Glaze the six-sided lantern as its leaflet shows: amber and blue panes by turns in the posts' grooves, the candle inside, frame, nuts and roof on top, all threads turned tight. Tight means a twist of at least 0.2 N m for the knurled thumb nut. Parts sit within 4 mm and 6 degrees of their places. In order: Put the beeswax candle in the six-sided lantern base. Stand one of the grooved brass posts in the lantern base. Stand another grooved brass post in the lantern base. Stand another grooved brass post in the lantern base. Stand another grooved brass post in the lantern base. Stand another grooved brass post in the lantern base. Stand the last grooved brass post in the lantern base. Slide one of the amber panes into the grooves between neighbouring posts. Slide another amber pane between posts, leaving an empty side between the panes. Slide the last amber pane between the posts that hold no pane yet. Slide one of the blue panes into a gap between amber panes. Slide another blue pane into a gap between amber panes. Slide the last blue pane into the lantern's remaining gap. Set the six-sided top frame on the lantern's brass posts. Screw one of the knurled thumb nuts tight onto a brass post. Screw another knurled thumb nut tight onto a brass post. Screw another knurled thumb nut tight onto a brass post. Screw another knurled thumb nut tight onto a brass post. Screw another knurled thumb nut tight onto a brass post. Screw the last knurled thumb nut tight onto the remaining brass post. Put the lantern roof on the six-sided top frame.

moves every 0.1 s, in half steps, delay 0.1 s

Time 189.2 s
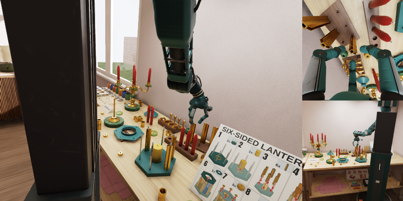C519 R574594455499600507402498518042t500471653i526515652m474515652e532522395

R500522500
R500508500
hold
R500500498
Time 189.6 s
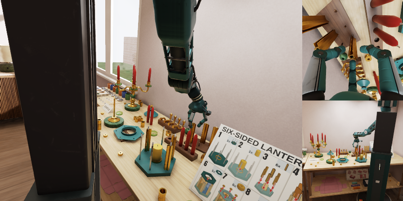C519 R574599455499600507402498518042t500471653i526515652m474515652e532521396

Rt500503500i498499500m502499500
Rt500506500i496498500m504498500
hold
Rt500505500i496498500m504498500
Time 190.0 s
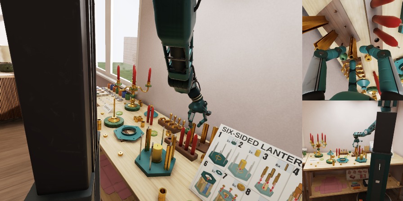C519 R574599455499600507402498518036t500475653i523514652m477514652e532521396

Rt500505500i496498500m504498500
Rt500505500i496498500m504498500
Rt500505500i496498500m504498500
Rt500505500i496498500m504498500
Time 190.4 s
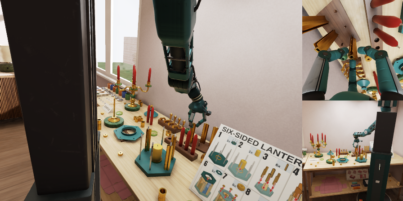C519 R574599455499600507402498518025t500481653i519511652m481511652e532521396

Rt500505500i496498500m504498500
Rt500506500i496498500m504498500
Rt500506500i496498500m504498500
Rt500500499i496498500m501500500
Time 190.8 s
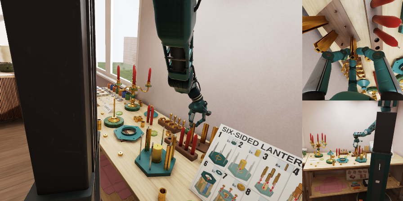C519 R574599455499600507402498518015t500487653i515509652m485509653e532521396

Rt500499499i496498500
Ri496497500m500500499
Ri495497500
Ri499499500m501499500
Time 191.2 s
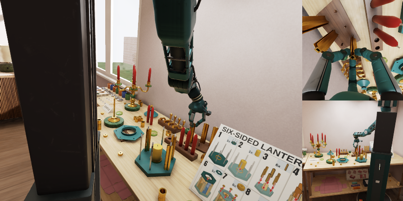C519 R574599455499600507402498518013t500485653i511506653m484509653e532521396

Rt500509496i490494494m511494495
Rt500517491i481489486m520488488
R500498500t500522487i475485480m525485482
R500486500i476486481m524486483
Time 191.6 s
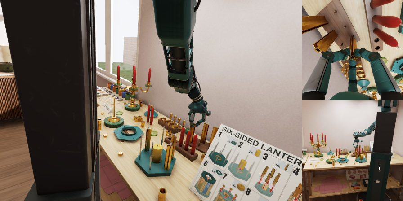C519 R574599455499600507402498518008t500487652i509505652m487507651e532521396

R500474500i477486482m523486484
R500468500
R500468500
R500464500
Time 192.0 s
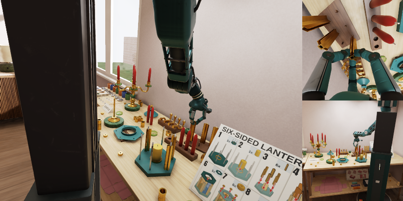C519 R574594455499600507402498518008t500487652i508505651m487507651e532523394

R500460500
R500458500
R500460500
R500474498
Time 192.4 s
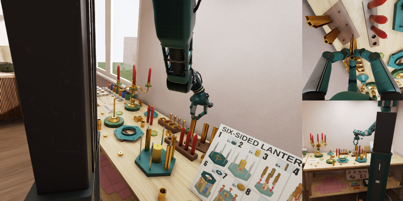C519 R574585455499600507402498518008t500487652i508505651m487507651e531524393

R500490498i478486482m523486484
Ri478486482m522486484
Ri478486483m522486484
Ri478486483m522486484 B499500500
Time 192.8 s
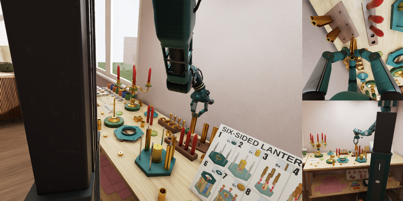C519 R574583455499600507402498518008t500487652i508505651m487507651e531524393

Ri478485483m522486485 B490500500
Ri478485483m522485485 B475500501
Ri478485483m522485485 B463500502
Ri478485483m522485485 B460500502
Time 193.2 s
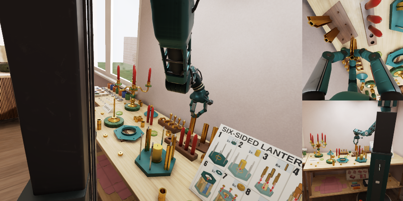C519 R569584454498600507402497518008t500487652i508505651m488507651e523524391

R488492499500502498500i478485483m522485484 B467500502
R498498500i478485483m522485484 B481500501
Ri479485483m522485484
Ri479485483m522485485
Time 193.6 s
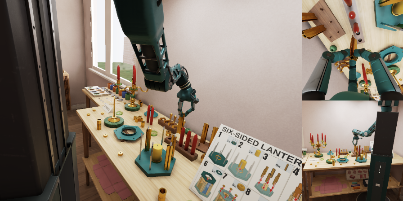C519 R553582451501600507402499518008t500487652i508505651m488507651e513524389

Ri479485483m522485485
Ri479485483m522485485
Ri479485483m522485484
Ri479484483m522485484
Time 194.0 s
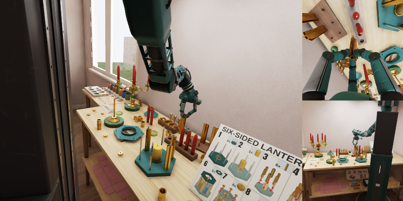C519 R557584451499600507402498519008t500487652i508505651m488507651e514524389

Ri479484483m522485484
Ri479484483m522484484
Ri479484483m521484484
Ri479484483m521484484
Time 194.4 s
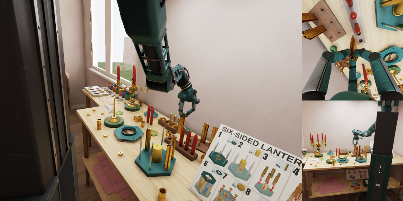C519 R556583451499600507402498519008t500487652i508505651m488507651e513524389

R496494500500506500500i479484483m521484484
R494486499500518500500i479484483m521484485
R498480502500534502500i479484483m521484484
R502474502498552504500i479484483m521484484
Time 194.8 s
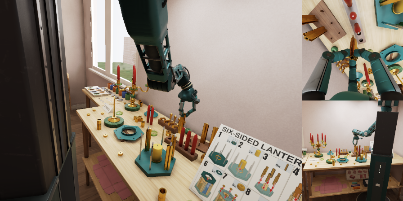C519 R555582451500600507404498528008t500487652i508505651m488507651e514521392

R502466504497564506500i480484483m521484484
R500462504498570504500i480484483m521484484
R496460502498572504500i480484483m521484484
R494460501498572504500i480483483m521484484
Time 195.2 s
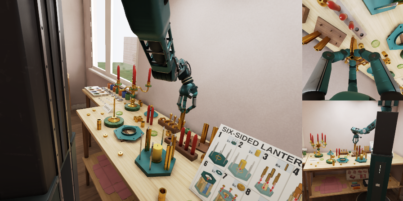C519 R556575452500600506427496569008t500487652i508505651m488507651e518510401

R499456512504572504500i480483483m521484484
R511448533516568502500i480483483m521484484
R521442554526564498500i480483483m521484484
R524436565532562497500i480483483m521484484
